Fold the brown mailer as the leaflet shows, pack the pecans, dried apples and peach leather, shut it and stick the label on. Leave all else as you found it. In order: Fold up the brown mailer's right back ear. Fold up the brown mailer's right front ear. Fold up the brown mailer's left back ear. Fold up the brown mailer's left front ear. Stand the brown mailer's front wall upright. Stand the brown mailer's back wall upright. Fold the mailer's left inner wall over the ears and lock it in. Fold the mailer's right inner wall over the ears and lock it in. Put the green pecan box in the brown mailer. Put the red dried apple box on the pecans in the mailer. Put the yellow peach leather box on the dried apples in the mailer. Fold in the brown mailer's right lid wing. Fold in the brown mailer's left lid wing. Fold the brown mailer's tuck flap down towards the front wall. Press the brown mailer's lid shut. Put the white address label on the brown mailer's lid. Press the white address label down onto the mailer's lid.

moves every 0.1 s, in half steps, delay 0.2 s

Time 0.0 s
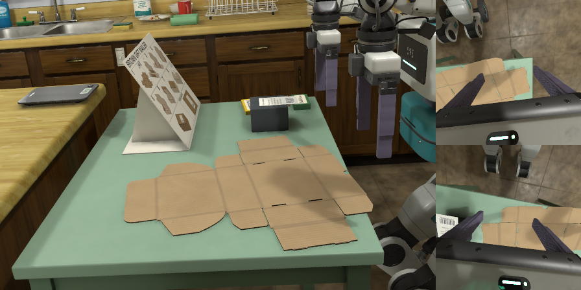C522 R560603569500600500501500400128e571547643 L565597476500600500501500400128e636541454

hold
E490502
E465506
E432512
E403518
E389521
E393520
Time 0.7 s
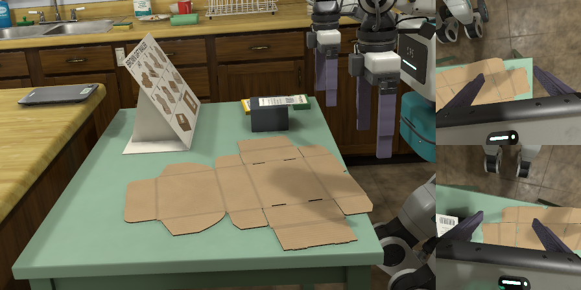C522 R560603569500600500501500400128e571547643 L565597476500600500501500400128e636541454

E417515
E451509
hold
hold
hold
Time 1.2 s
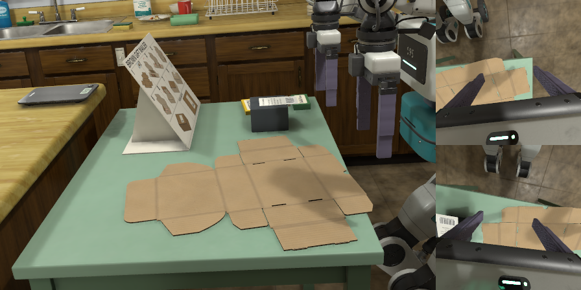C522 R560603570500600500501500400128e571547643 L565597476500600500501500400128e636541454

hold
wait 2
B501500502
B509500514
B520501532
L498502498 B529501547
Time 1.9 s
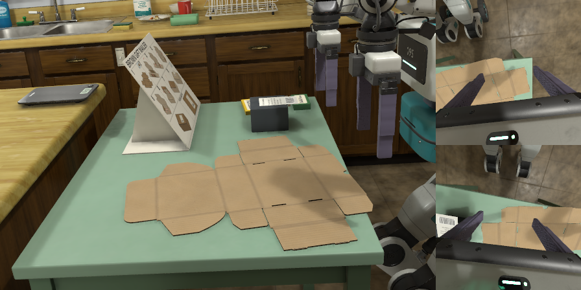C522 R560603569500600500501500400128e571547643 L565596476500600500501500400128e636541454

R497502496 L499502496 B534501554
B533501552
B526501542
B515501525
L502498502
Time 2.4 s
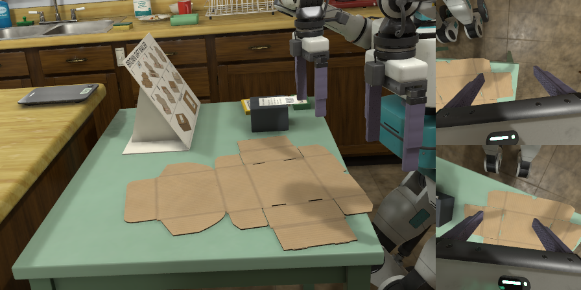C522 R546603551500600500519500402128e547547627 L569597460500600500519500402128e642541451

R502498504 L500498504
hold
hold
hold
hold
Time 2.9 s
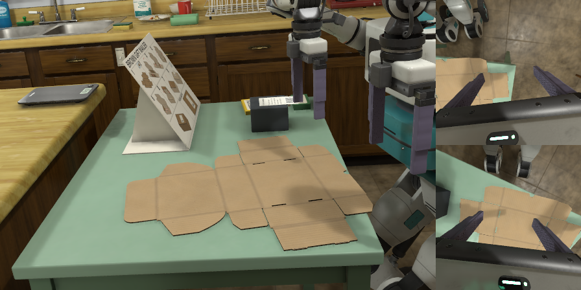C522 R545603548500600500522500402128e541547622 L570596458500600500522500402128e644541451

R474512513500502500460
R443524527500502500460
R427532537500504500460
R421534538500504500500
R417536538500504500500
R417536540500504500460
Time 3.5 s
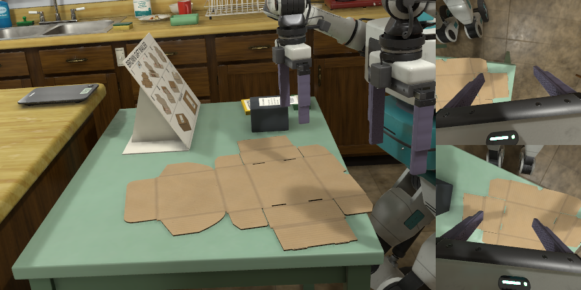C522 R535607553500600500520500402128e538551628 L570597458500600500522500402128e644541451

R417536540500504502460
R417536538500504502460
R417536538502504502460
R419534540502504500470e496518510
R427530536500504500500
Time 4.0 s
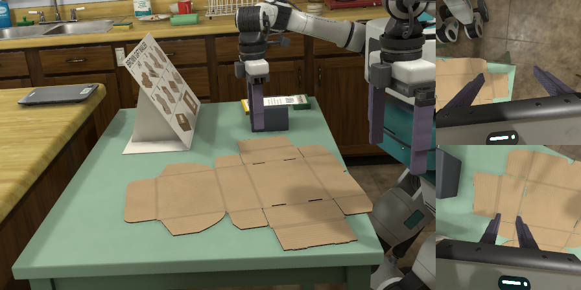C522 R512617564500600499516499401030e535559635 L570596458500600500522500402128e644541451

R439526529500504502500
R464516517
hold
hold
hold
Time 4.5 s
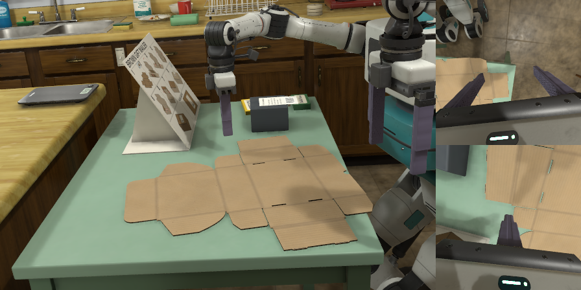C522 R495625573501600500513500401000e533564636 L570597458500600500522500402128e644541451

hold
hold
hold
L502502498500498500500
L504504492502494502500
L508506486502490502500
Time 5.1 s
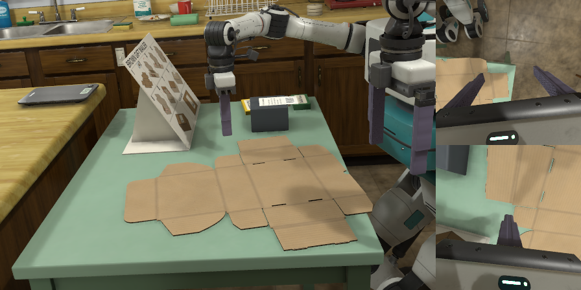C522 R495625573500600500513500401000e534564636 L570597458500600500522500402128e644541451

L512510482504488502500
L514514482506484504500
L516520480506480504500
L516526480508478504500e526536487
L514530482510478504500e524542485
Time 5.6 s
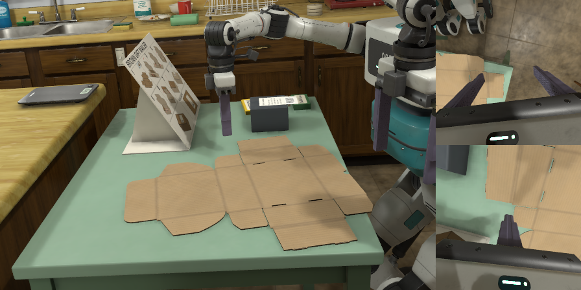C522 R495625573500600500513500401000e534564636 L573599454497600504534505406128e648546448

L510536486510478504500e520552482
L506542492512480502500e512562480
L498544500512480502500e506568480
L490546510514484504500e500568482
L482548520514488504500e490568484
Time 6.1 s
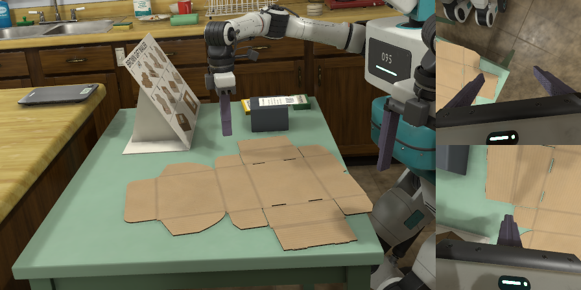C522 R495625573500600500513500401000e534564636 L575609450491599513552516416128e654560444

L471546529514494502500e476570484
L461540537512500504500e462566483
L453534547510504504500e456566489
Re500496498 L445526557508508506500e442556491
L441520563506512506500e432544495
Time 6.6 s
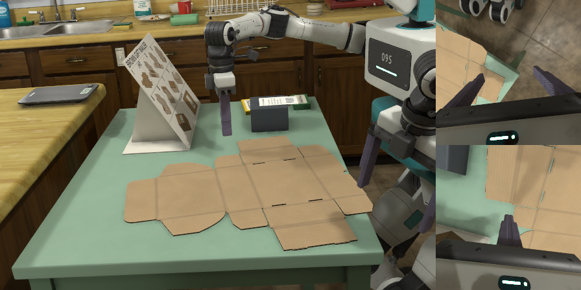C522 R495625573500600500513500401000e534564636 L568621458486596525556528422128e649579439

L437510569502516506500e422534498
L439504571498518506500e420520502
L443496571494518508500e422508506
L445490571492520508500e426498508
L451486569490520508500e426484512
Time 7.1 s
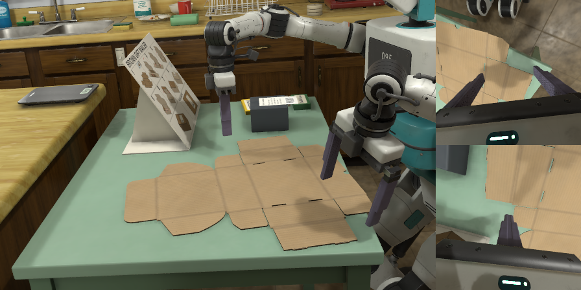C522 R495625573500600500513500401000e534563636 L551625476486595528544532416128e630591438

L455484563486518508500e428476517
L459480557484516510500e434470519
L465480551482514510500e442464519
Re500500498 L471480543480514508500e448462521
L475480537482512508500e456462521
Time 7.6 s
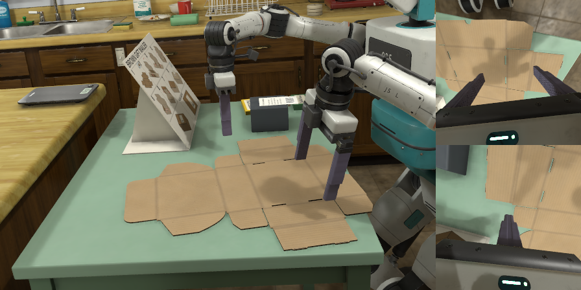C522 R495625573500600500513500401000e534563636 L539621493483597518526522406128e609586442

L477482532482510508500e462464521
L481482526484508508500e470464519
L486484520486506508500e478466518
L488488514488506506500e484472514
L490490510492504504500e488478512
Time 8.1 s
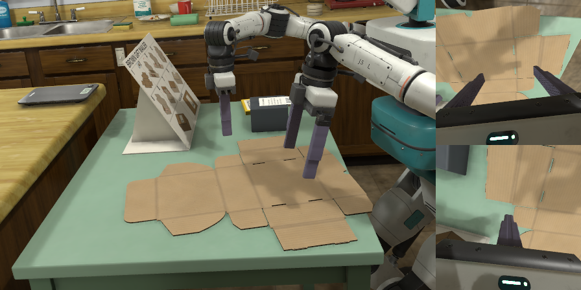C522 R495625573500600500513500401000e534563636 L532615502477597502516506401128e596576448

L494492508494502502500e492484508
hold
hold
hold
L498544500500500502500
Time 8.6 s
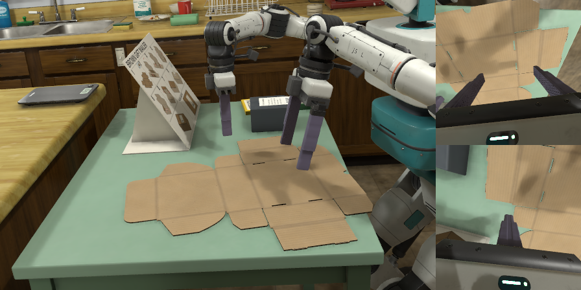C522 R495625573500600500513500401000e534563636 L531613505475597497513500401128e593570451

L498580500
L500560500500502500500
L502518500
hold
L500500500
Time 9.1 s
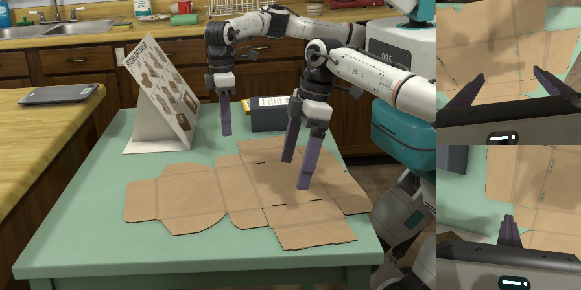C522 R495625572500600500513500401000e534563636 L530625505474597497513500401128e594576450

R500504500 L500504500
R500518498 L498522502
R498534498 L498544502
R498544498 L498554500
R498544498 L500550500
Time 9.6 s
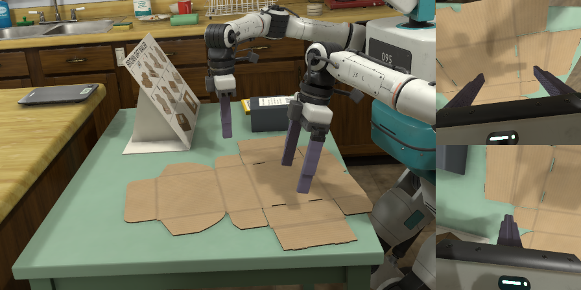C522 R495627572500600500513500401000e533564636 L530628505474597497513500401128e594577449

R498542498 L500538502
R498538496 L500528500
R502524490 L500522498
R502508482 L500528498
R500496486 L500530498500498498500
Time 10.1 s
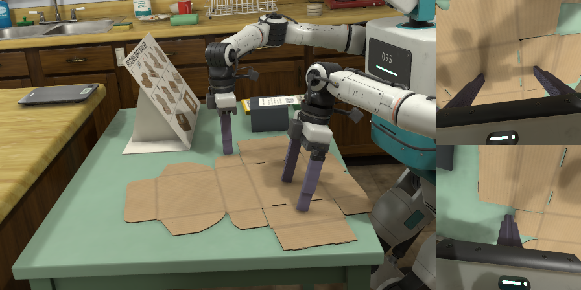C522 R495638572500600500513500401000e532570636 L530637505473596497513500401128e594581449

R500490488
R500482488
R500476486
R500470482
R500466476
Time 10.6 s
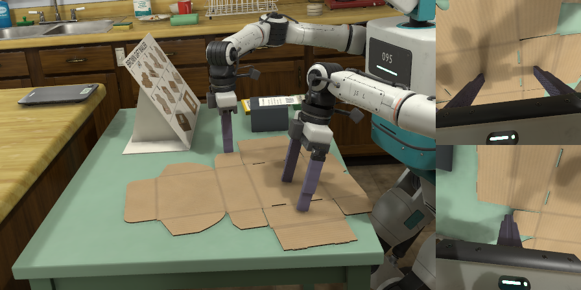C522 R495636570500600501513501401000e532569634 L530637505473596497513500401128e595582449

R503464466
R505464456494498498500
R507472442486498498500
R509484432478498498500
R509500428476500496500
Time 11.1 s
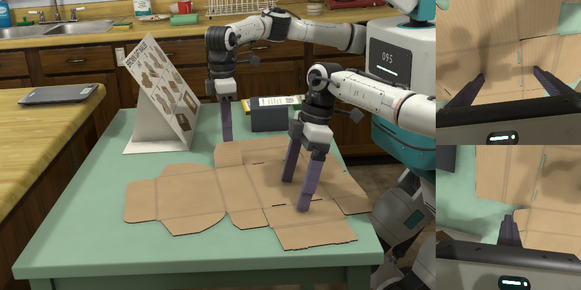C522 R495626565500600500513500401000e533565629 L530637505473596496513500401128e595582449

R505504434476500495500
R505516438474500495500
R505528442474500497500
R503538452476500497500
R503544462480500498500
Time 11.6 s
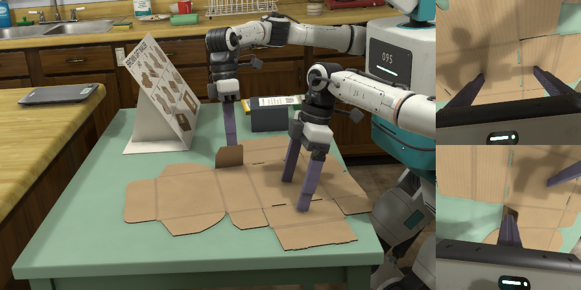C522 R498626547503597477513477404000e533569627 L530637505473596496513500401128e595582449

R501546474486500498500
R500542484490500498500
R498532492494500498500
R500522496
R512508500506500500500
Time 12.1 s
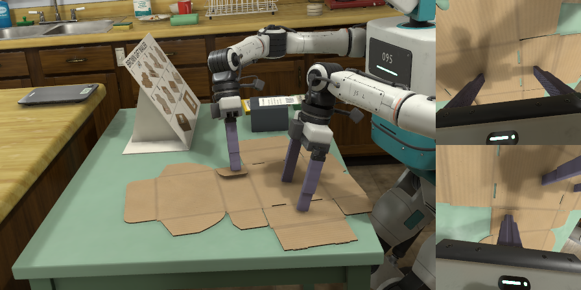C522 R499636540504593463512462408000e531578630 L530637505473596496513500401128e595582449

R528488509514500500500
R552468523520498498500
R559454537520500502500e508444518
R567472551518500502500
R569494561518500500500
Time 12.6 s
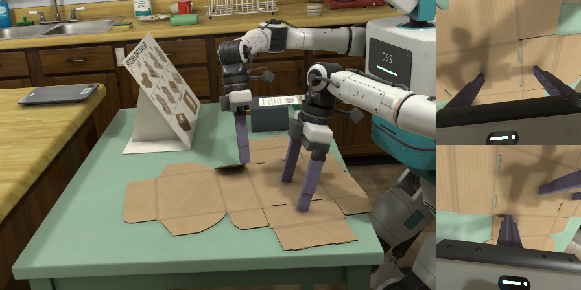C522 R507631543503596471513471405000e532574631 L530637505473596496513500401128e595582449

R569508565516500498500
R569512567514500498500
R569512567514500500500
R569512567516500500500
R569512567516500500500
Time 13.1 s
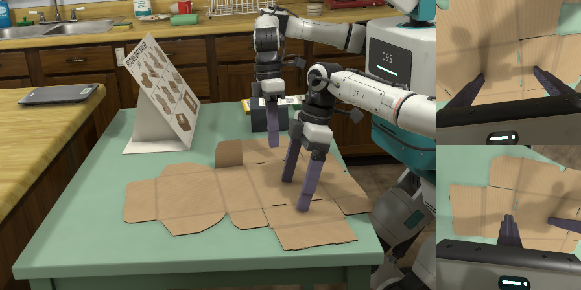C522 R527630560501599485513485402000e534566643 L530637505473596496513500401128e595582449

R569512565514500498500e513480532
R561512559514500498500e511484526
R549508547512500500500 Le502502498
R527506527
hold
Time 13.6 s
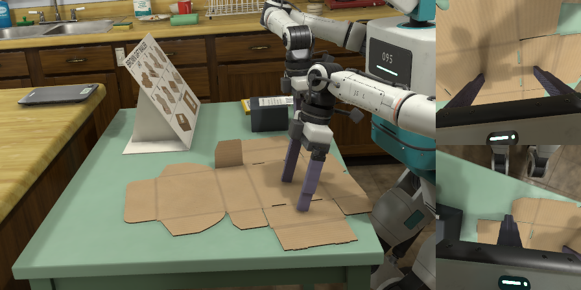C522 R545633578499600498513498401000e537562653 L530637505473596496513500401128e595582449

R498502500
hold
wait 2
R496502498
R496504496
hold
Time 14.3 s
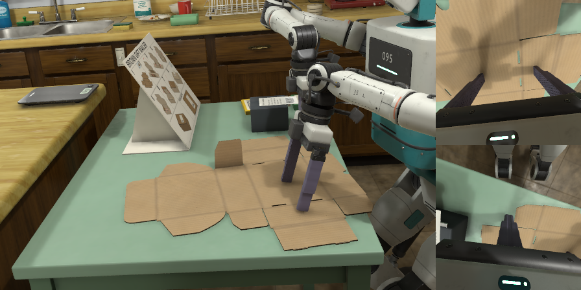C522 R548633580500600499513499401000e537561654 L530637505473596496513500401128e595581449

R496502498
hold
hold
R498512498
R496524496
R496530496
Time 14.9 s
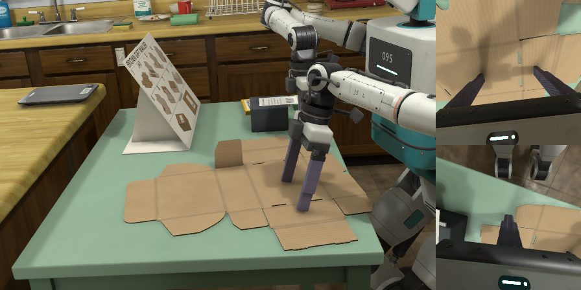C522 R547633580499600499513499401000e537561654 L530637505473596496513500401128e595581449

R496526494500498500500
R498516488
R500506482
R500500482500500498500
R498492490
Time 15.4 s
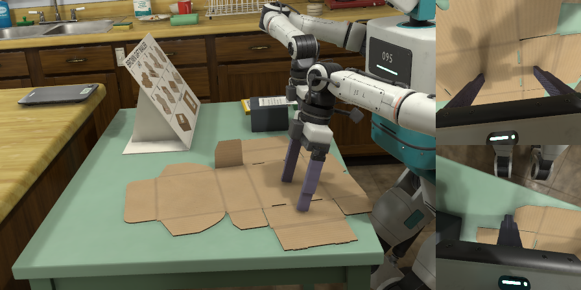C522 R547639578499600500514500401000e536564652 L530637505473596496513500401128e595581449

R498484488
R498476486 L500530500500500498500
R500470482
R500466476
R503464466
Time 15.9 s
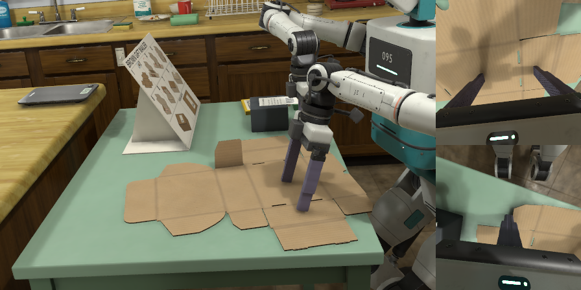C522 R547635577500600501514501401000e536562650 L530637505473596496513500401128e595581449

R503464456494500500500
R505472442486500498500
R505484432478500498500
R507502428474500495500e496510492
R507504434474500495500
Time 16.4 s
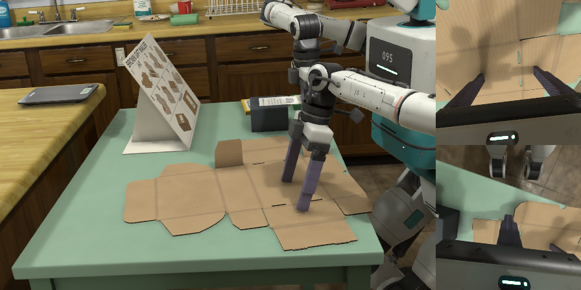C522 R549625568500600496514496401000e536558645 L530637505472596496513500401128e595581449

R505516438474500495500
R505528442472500495500
R505538452476500497500
R503544462480500498500
R503544472486498498500
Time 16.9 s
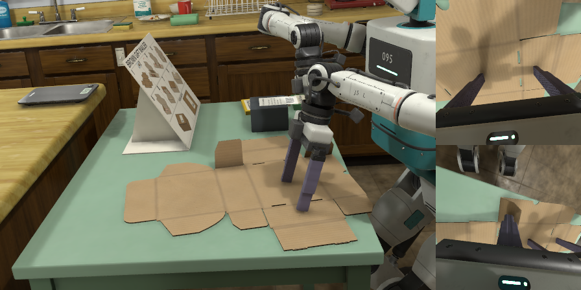C522 R551629551504596472513472405000e534564643 L530637505473596496513500401128e595581449

R500540484490500498500
R498532492494500498500
R494524496500500498540
R478510496508500502540
R454494495514502506540
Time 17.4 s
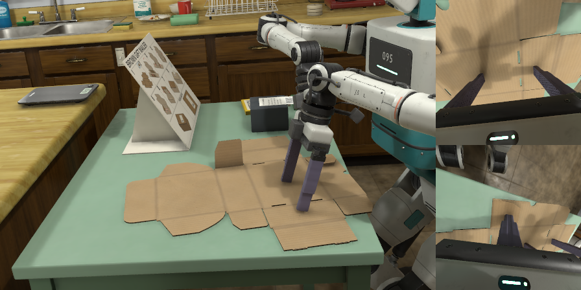C522 R551636546505592462513462409000e533571645 L530637505472596496513500401128e595581449

R418480502520504514540e505460470
R408470508522504518540 L502526498500500496460
R406478512524504523540 L498506492500500494460
R408498518525502525540 L490482482502500490460
R412508522524502524540 L473466457502500486500
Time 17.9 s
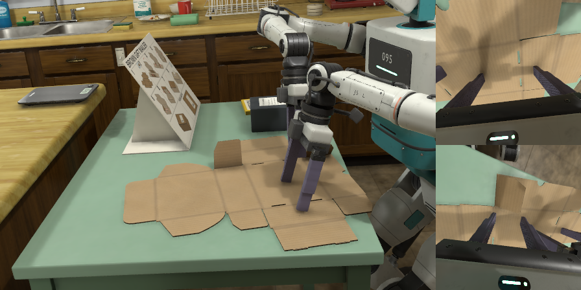C522 R535631547494597477514478403074e533565638 L530637505473596496513500401128e595581449

R420510520522504524525 L461462439502500484460
R444522515514502518500 L452484427502500484460
R470532507508500510500 L448502419500500486460
R488532504 L446508417500500486460
R498524500 L446508419500500486460
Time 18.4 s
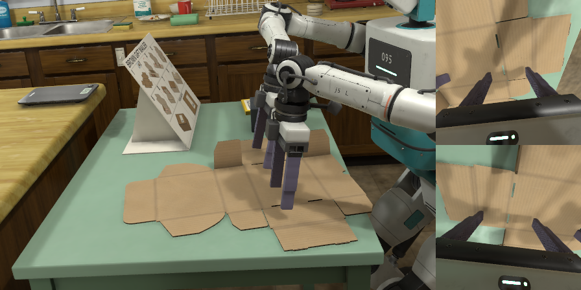C522 R515635552475597495514499401128e534561630 L521631490487599499513501401088e592578451

R500524500 L452508427500500486460
R500532500 L459510441500500490460
L475508465498500496460
R500534500 L490504488498500500465
L496502498
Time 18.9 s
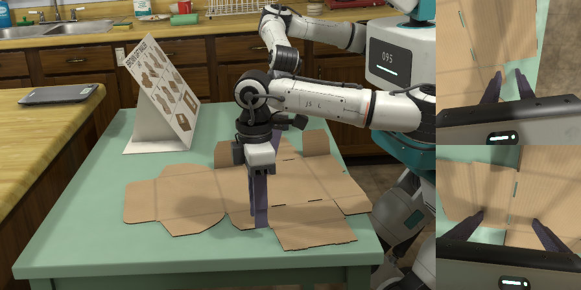C522 R514637552473596496514500401127e534562629 L509633471500600501513501401024e582578458

hold
hold
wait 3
L494506498
hold
L496506500
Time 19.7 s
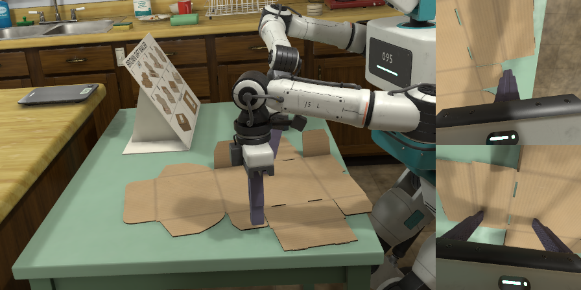C522 R514637552473596496514500401127e534563629 L508633471499600500513500401000e582578459

hold
hold
R500530500 L496514500
R500526500 L496526500e502502498
L496530500500498498500
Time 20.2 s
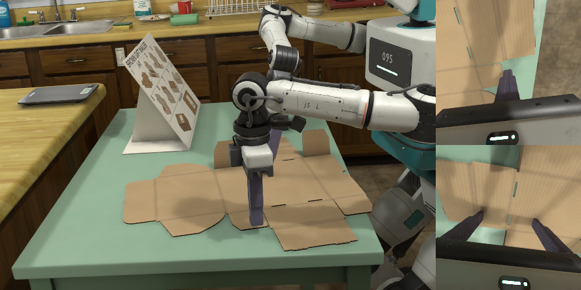C522 R514637552473596496514500401127e534563629 L508633471499600500513500401000e581578459

L496524502
L496518510
L496506516
L496498514
L496492510
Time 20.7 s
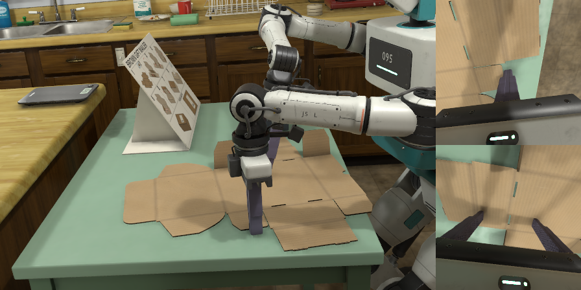C522 R514637552474596496514500401127e534562629 L507639472500600500514500401000e581580459

L496482510
L496476512
L494472516
L494470522
L493466532
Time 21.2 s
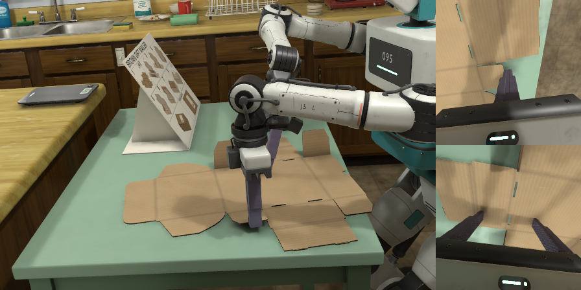C522 R514637552474596496514500401127e534562629 L507634473500600499515499401000e580578460

L491466544504502500500
L489474556512502502500
L489486568522502502500
L489502570526502503500
L489504564526500503500e496510502
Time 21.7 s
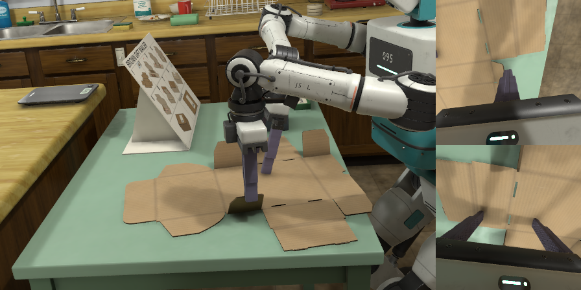C522 R514637552473596496514500401127e534562629 L506625482498600504514504401000e578574463

L489516560526500503500e502516498
L489530556526500505500
L491540546524500504500
L493544536520500502500
L494546524516500500500
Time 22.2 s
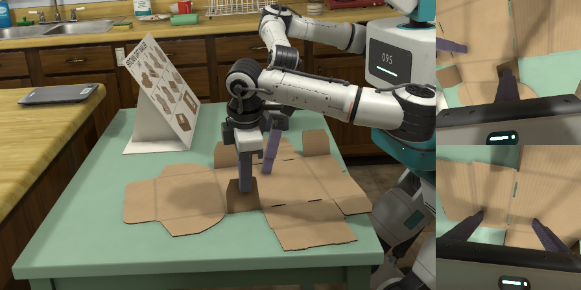C522 R514637552474596496514500401127e534563629 L504629499495596527513527405000e577579463

L496544514510500500500
L496532506
L500524504
L512510500496500498500
L530490499490500496500
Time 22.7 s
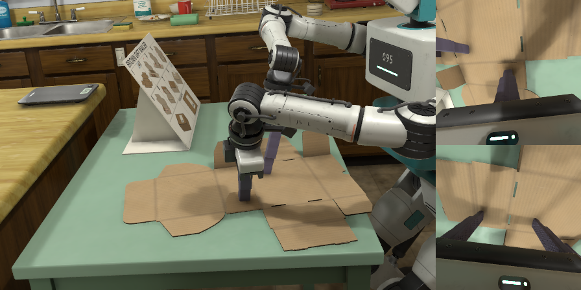C522 R514637552473596496514500401127e534563629 L503636503494593537513537408000e579586462

L558470491484502494500
L568454479480500498500e537464467
Re498504498 L579472468482500496500
L583494460484500496500
L585508454486500496500
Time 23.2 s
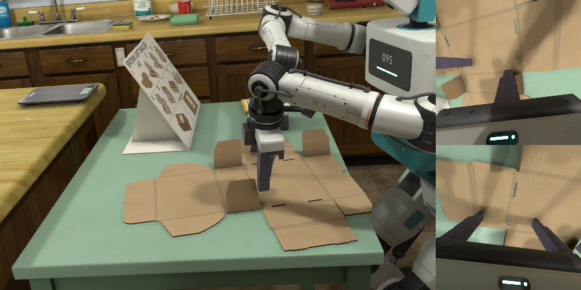C522 R514637552474596496514500401127e534563629 L516629501495597524513525404000e585582456

L587512452486500496500
L585514452486500496500
L585514452488500496500
L585512454488500496500
L583512454486500496500
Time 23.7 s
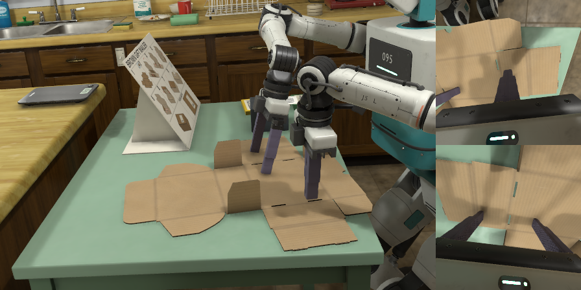C522 R514637552474596496514500401127e534562629 L540631488497599511514511402000e603581445

L573512460488500496500
L561510467490500496500
L534506481
L508504492
L498502498
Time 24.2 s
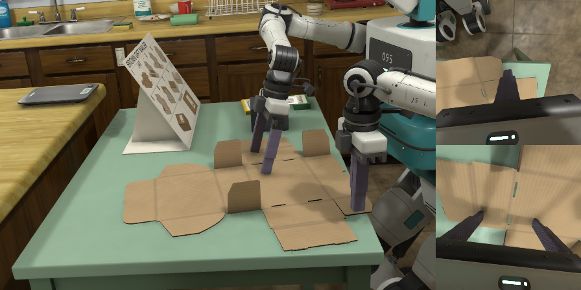C522 R514637552474596496514500401127e534562629 L560633478498600500514500401000e622582439

hold
hold
hold
L496514502
L496524502
L496528502
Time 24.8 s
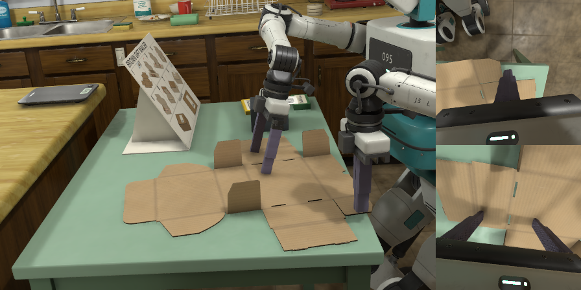C522 R514637552474596496514500401127e534562629 L561634477499600500514500401000e623582438

L496526504
L496518512
L496506516
L496500516
L498494510
